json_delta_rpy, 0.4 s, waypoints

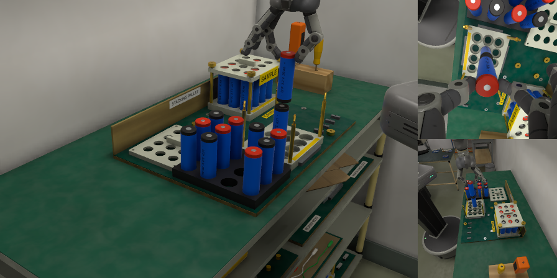R 499 105 282, 2 3 -100, 82 57 3, 30, tips 0 -28 175, 30 98 175, 0 25 177, -30 99 175. Base. Camera -393 843 623, 77 -45 -45, -50 -87 2

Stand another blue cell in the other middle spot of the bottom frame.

{"arm": {"position": {"x": 14.8, "y": -30.6, "z": 1.0}, "rotation": {"roll": -0.2, "pitch": -0.3, "yaw": -5.5}, "grip": 0.10, "thumb": {"thumb_x": 0.0, "thumb_y": 26.3, "thumb_z": -10.6}, "index": {"index_x": 0.0, "index_y": -0.1, "index_z": 0.1}, "middle": {"middle_x": 0.0, "middle_y": -39.5, "middle_z": -19.4}, "ring": {"ring_x": 0.0, "ring_y": -0.1, "ring_z": 0.1}}, "base": {"forward": -0.2, "left": 0.0, "turn_left": 0.0}}
